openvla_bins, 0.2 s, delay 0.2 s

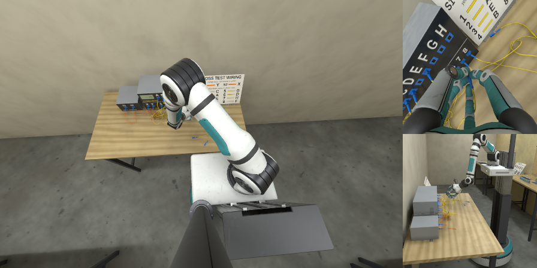R -91 -178 977, 24 -44 87, -21 85 49, 30, tips 0 -13 147, 7 2 146, 17 22 141, -17 22 141, -10 1 146. Base. Camera 950, 0 -41 -91

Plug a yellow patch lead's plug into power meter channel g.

129 112 131 132 119 96 24 128 128 128 128 128 128 128 128 128 128 128 128 128 128 128 128 128 128
